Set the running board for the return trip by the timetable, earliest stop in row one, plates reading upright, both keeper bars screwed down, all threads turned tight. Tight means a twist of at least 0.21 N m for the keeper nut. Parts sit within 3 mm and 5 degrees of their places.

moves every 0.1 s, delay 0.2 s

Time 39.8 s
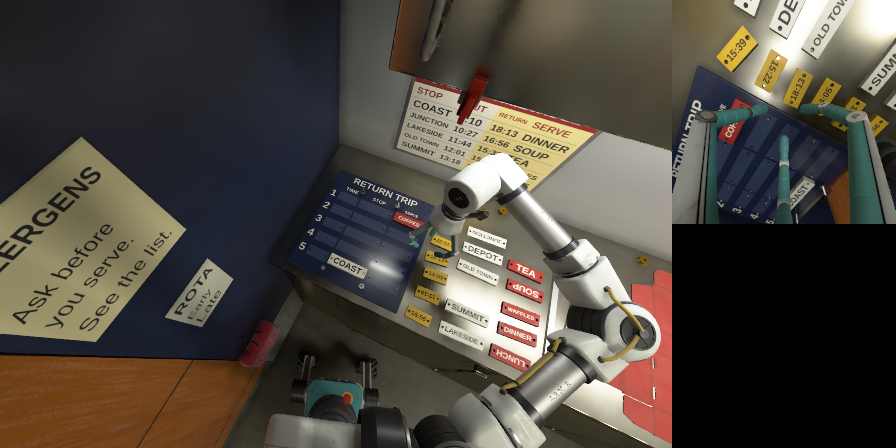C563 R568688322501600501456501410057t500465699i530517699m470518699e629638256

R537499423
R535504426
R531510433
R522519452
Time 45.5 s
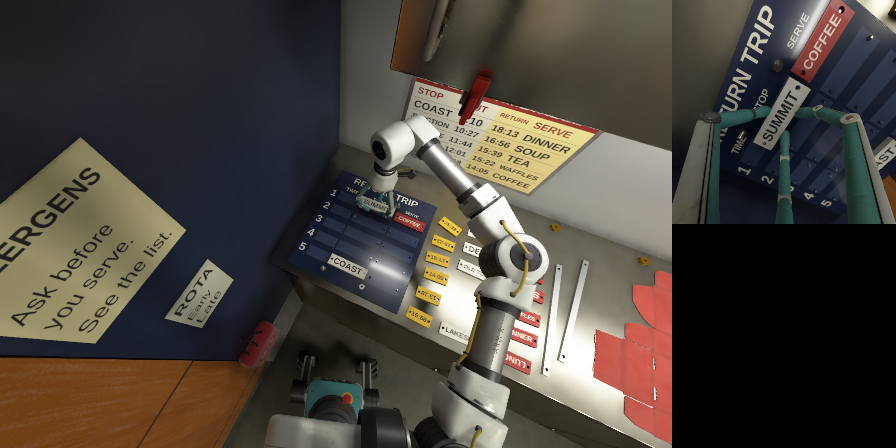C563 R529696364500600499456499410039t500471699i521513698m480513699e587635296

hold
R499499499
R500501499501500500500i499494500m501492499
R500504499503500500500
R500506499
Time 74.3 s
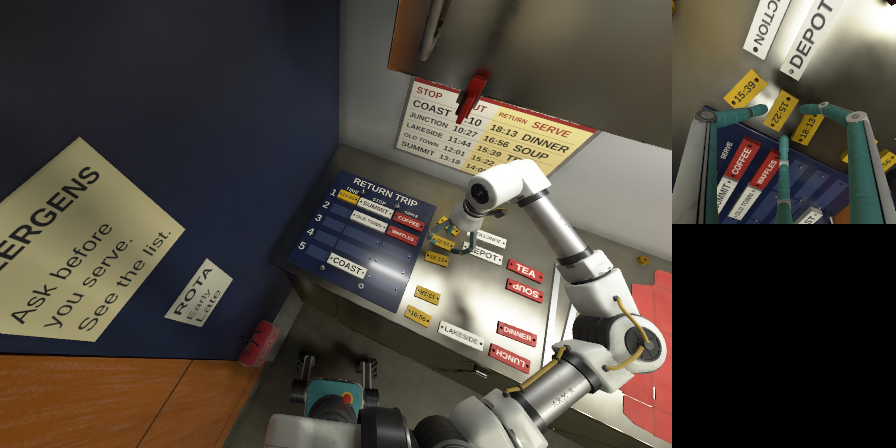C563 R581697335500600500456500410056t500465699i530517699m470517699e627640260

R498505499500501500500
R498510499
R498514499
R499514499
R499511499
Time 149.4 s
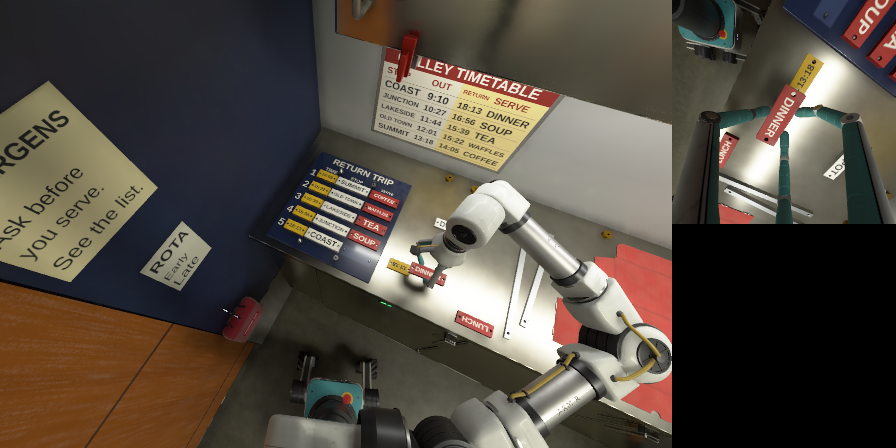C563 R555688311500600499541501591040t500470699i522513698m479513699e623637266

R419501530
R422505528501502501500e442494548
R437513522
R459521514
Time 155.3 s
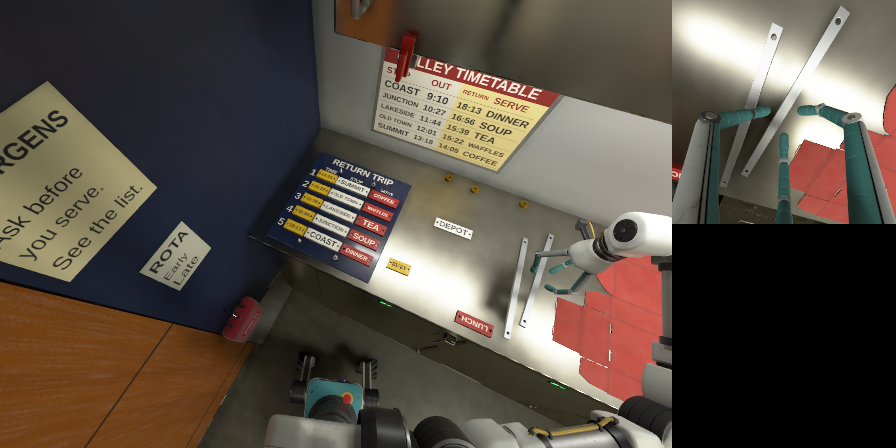C563 R649699309500600500585500447043t500471699i524514700m476514700e640649222

R498510499t500505499i491495498m509495498
R498509499t500502500i498499500m502499500
R499506499t500505499i495497499m505497499
R499503499t500499501i502501501m498501501
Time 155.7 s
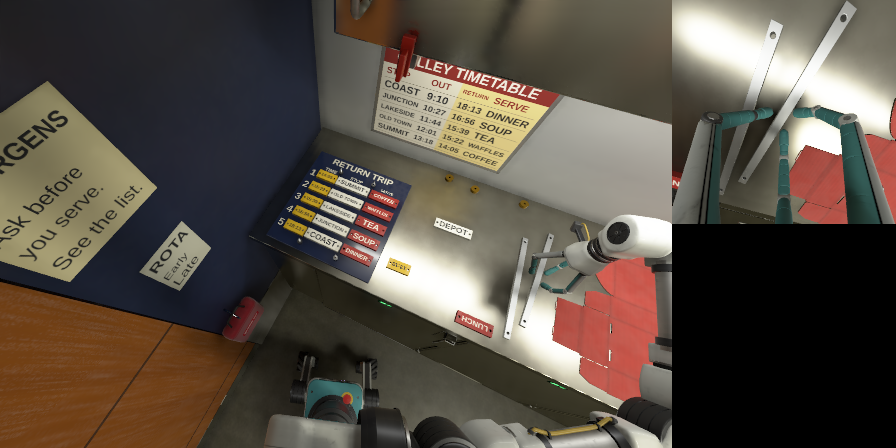C563 R649702309500600500585500447031t500476699i518510698m482510698e640650222

Ri504502501m496502501
hold
R499500499i504502501m496502501
Rm497502501
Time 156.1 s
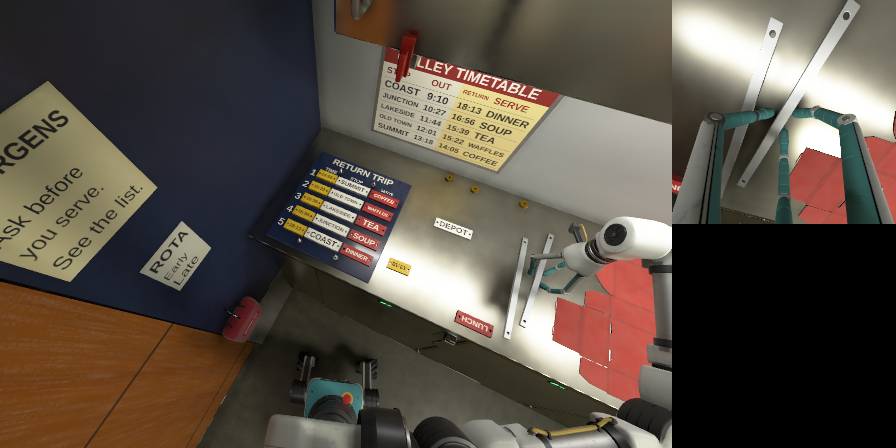C563 R649703309500600500585500447035t500475699i521512699m480512699e640650222

Ri503502501m497502501
Rt500505500i497498500m503498500
Rt500510500i496498500
Rt500505500m504498500
Rt500505500i496498500m504498500
Ri496497500m504498500
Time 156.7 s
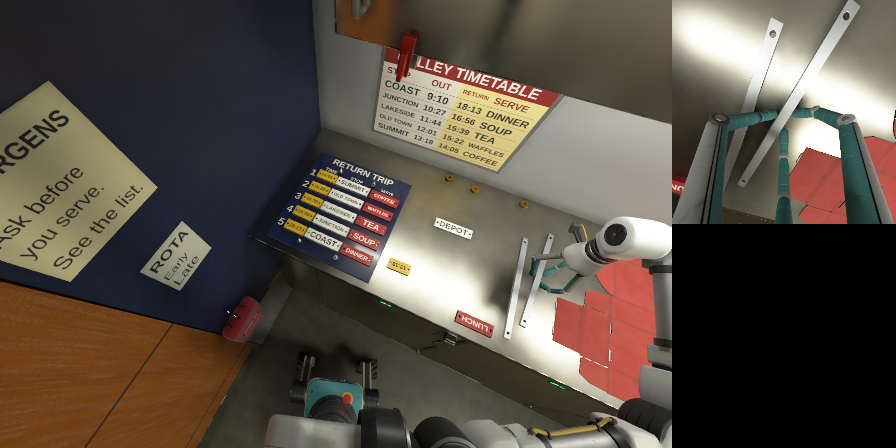C563 R649703309500600501585500447024t500483700i516510699m483510699e640650222

Rt500501500m499500500
Rt500502499i498498499m501498499
Rt500507498i494496498m507495498
Ri493496498m508495498
Ri495496498m506496498
R499500498500501500500i497495498m502496498
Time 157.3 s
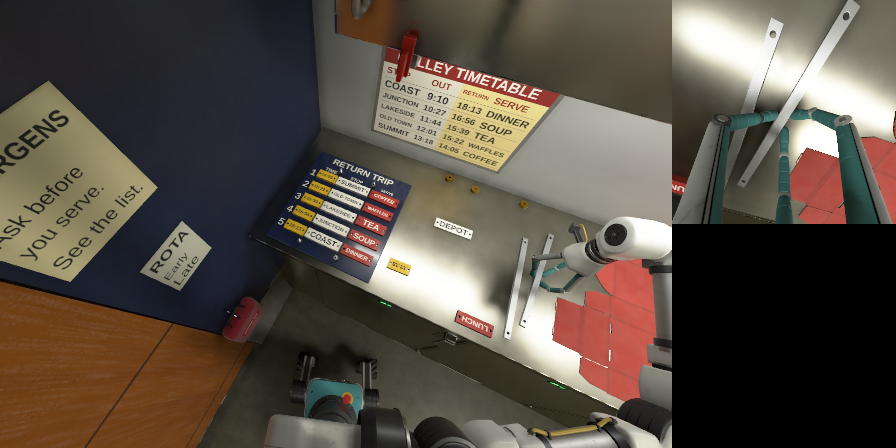C563 R649703309500600501585500447018t500484699i512509699m488509699e640650221

Ri498495499m502495499
hold
hold
R499490499i499495499m501494499
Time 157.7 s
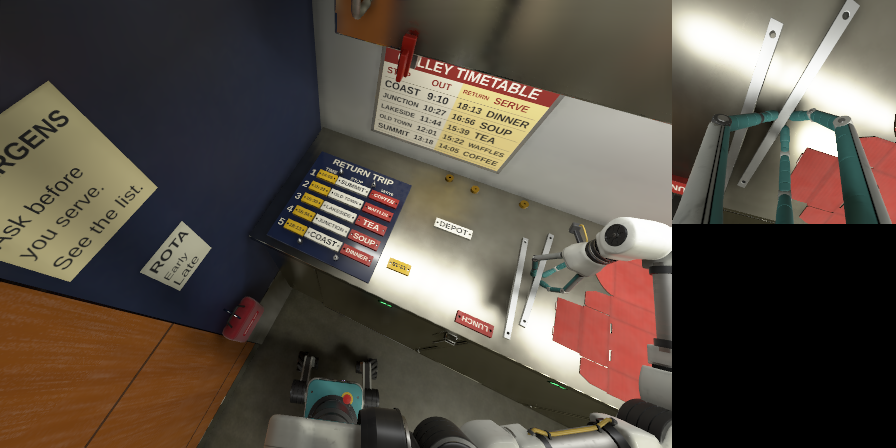C563 R649703309500600501584501446018t500484699i512509699m488509698e640650221

R498478499
R494458501e499489512
R485445504i496496498m504497498e498484518
R464453511500499500500e497483521
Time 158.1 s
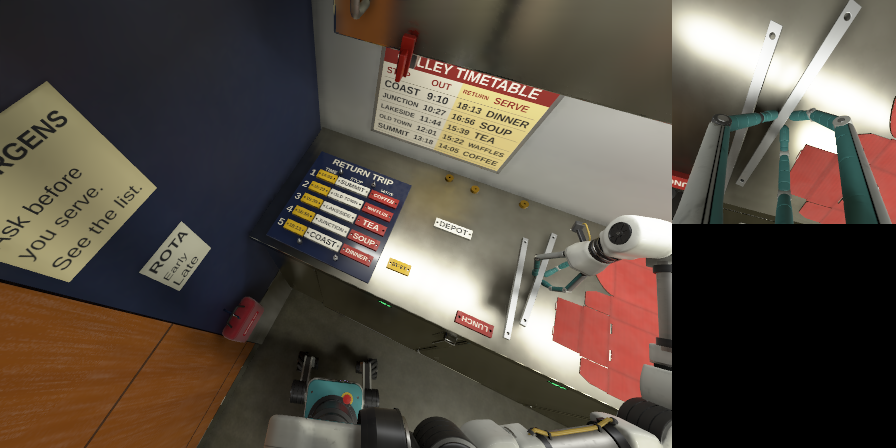C563 R648695309500600501584501446018t500483700i512508699m487508699e640649222

R443470519500498500500
R429486524
R423494526500498500500
R422497526
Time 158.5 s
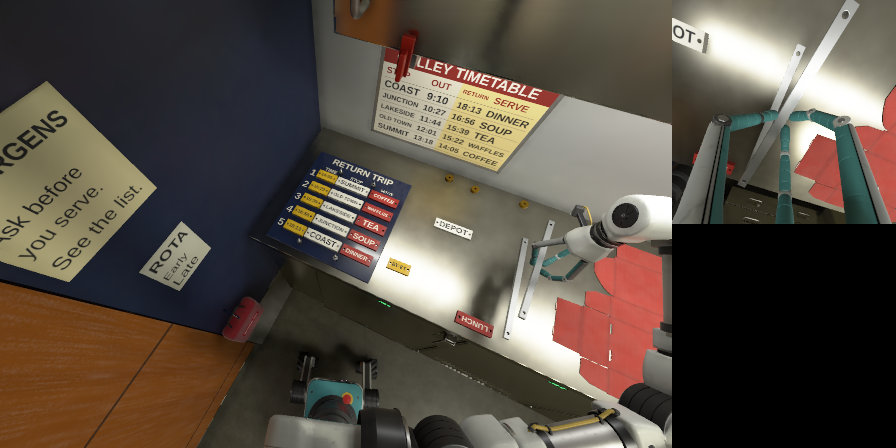C563 R633686314500600501585501447017t500484700i511509698m489509698e638644230

R421498526500498500500
R421498527
R421498527500498500500e482489545
R421499526e479489546
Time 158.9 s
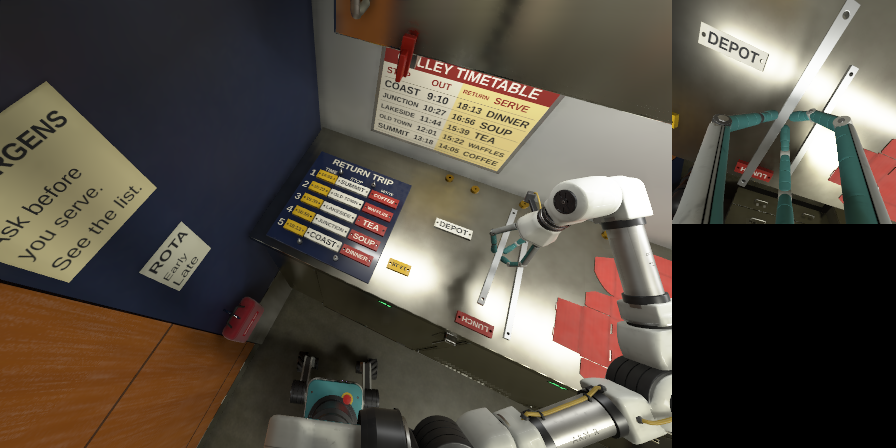C563 R607685323500600501586500449017t500484700i511509698m489509698e634641243

R421498526501498501500e476488546
R422498526
R422498527501498501500
R422498526
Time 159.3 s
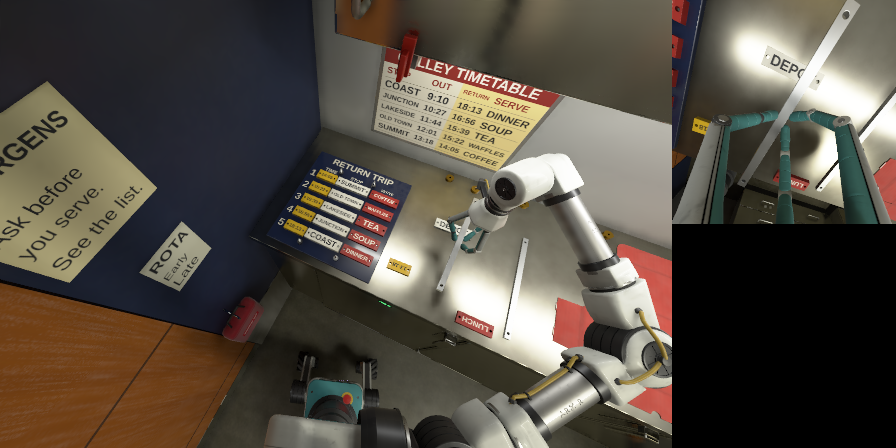C563 R581685333500600501587500451017t500484700i511509698m489509698e626637260

R421498526500498501500
R421498526
R421498527500498500500e451492546
R422498527501498500500m502495499e447491544
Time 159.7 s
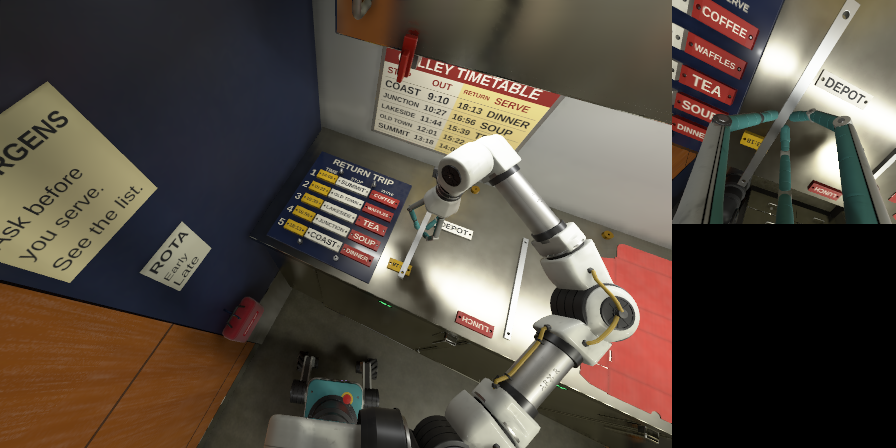C563 R552685343500600500588500453017t500484700i511509698m489509698e613634277

R422498526501498500500e445493540
R425499525e443496537
R430502523501498500500m503497499e445497531
R446508517
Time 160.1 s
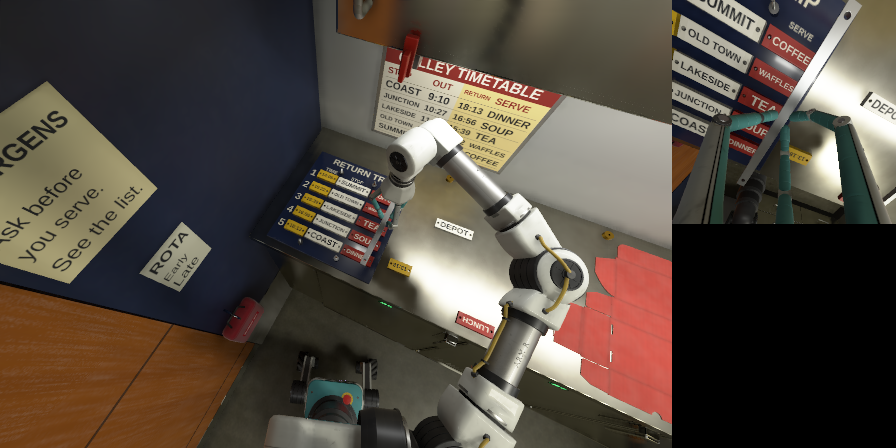C563 R530685350500600500589500454017t500484700i511509698m489508698e594631291

R465512511
R483511505
hold
R498501499501500501500
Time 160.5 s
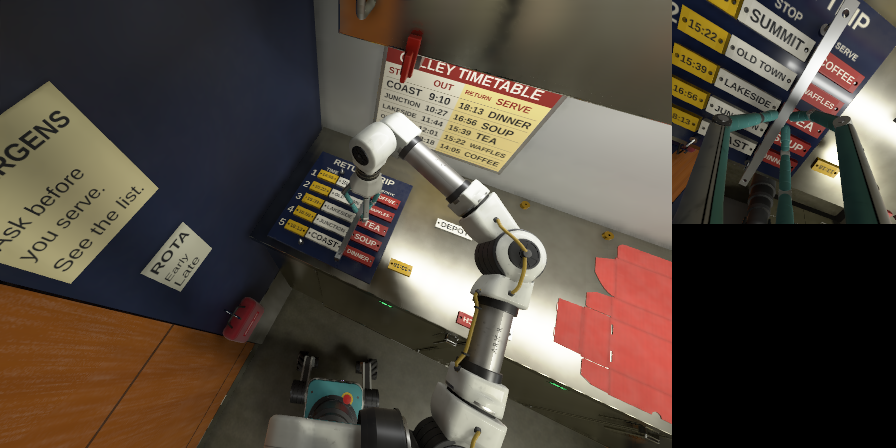C563 R516689355500600501590500456017t500484700i511509698m489509698e583631297

hold
hold
hold
hold
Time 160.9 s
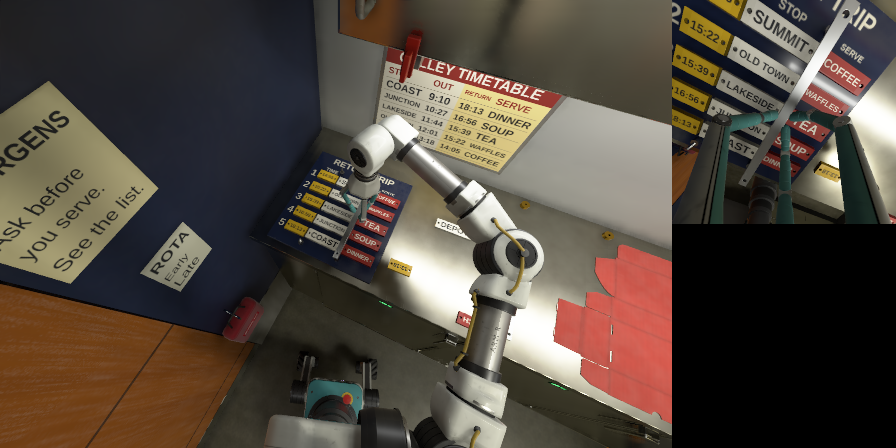C563 R516689356499600502590501456017t500484700i511509698m489509698e583632297

R498500498499501500500
R498502498498501501500
R499503498
R499502498
R499502498
R499504498
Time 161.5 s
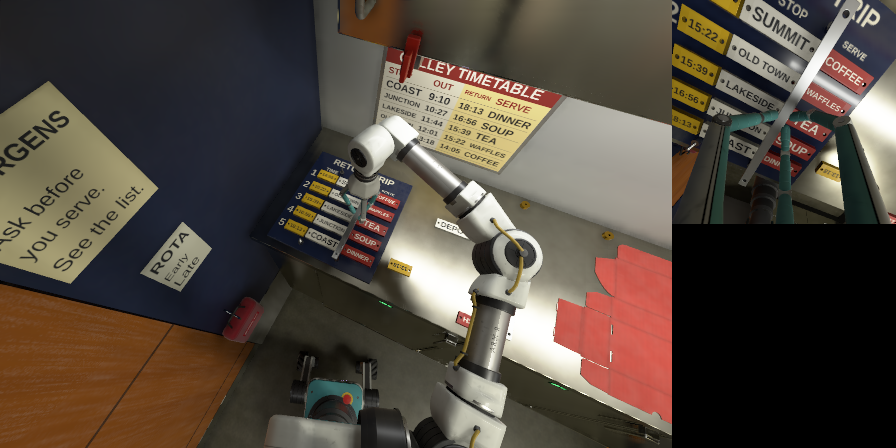C563 R515691355499600500589501455017t500484700i511509698m489509698e583633298

R499507499i497496499m502495499
R499509499
R499510499
R499510499
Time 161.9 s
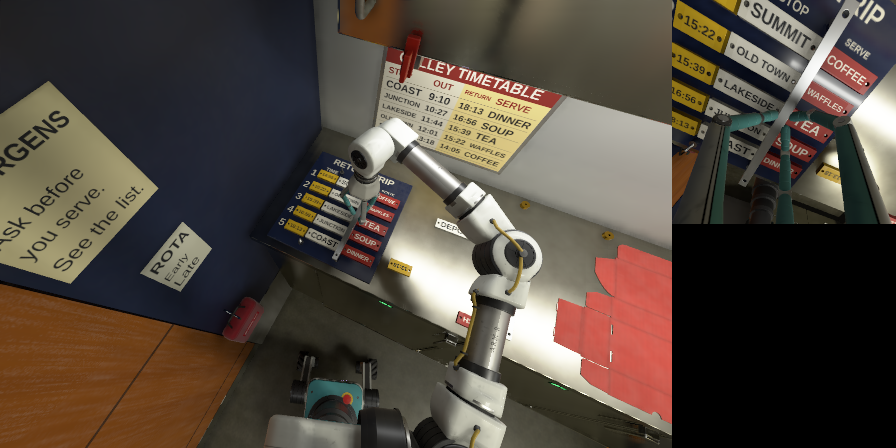C563 R515693355498600500589501455017t500484700i511509698m489509698e583634298

R499508499
R499506499
hold
hold
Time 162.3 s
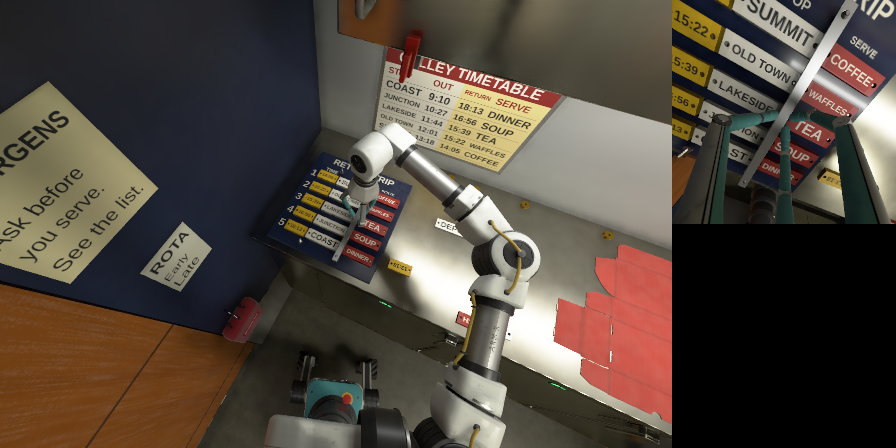C563 R515696355498600500589501455017t500484700i511509698m489509698e584636298

hold
hold
R499499499t500503499i499498499m501498499
Rt500499500i500500501m500500501
Ri501500500m499500500
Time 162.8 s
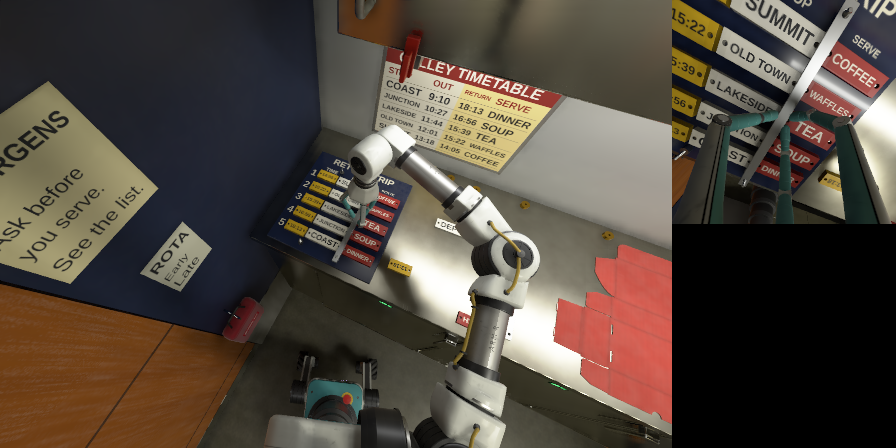C563 R515697355498600500589501455017t500483700i511509698m489509698e584636298

R499497499500501499500t500499500i502501500m498501500
R499489499t500498500
R501478498500500500500t500497500i503501500m497501500
R514468492500499500500t500494499i507503500m493503500
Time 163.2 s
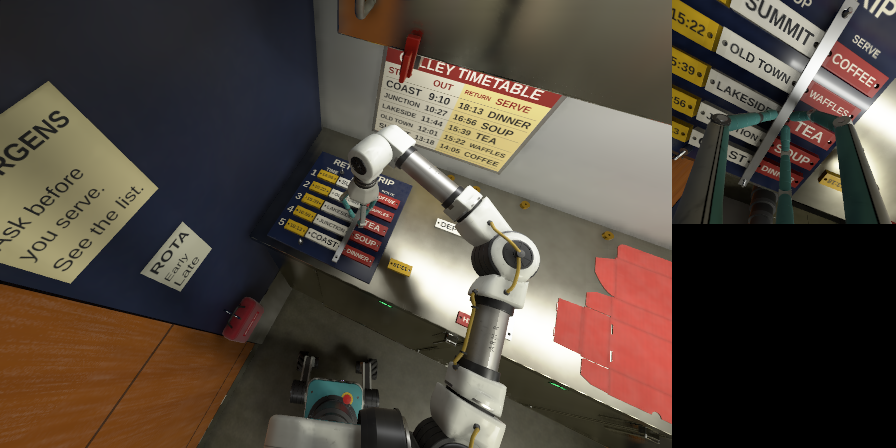C563 R515697355499600500589501454021t500482700i513510698m487510698e583636298

R531466484t500495500i507502501m493502501
R551474475
R564486469m498500501
R571495466i501500500m499500500
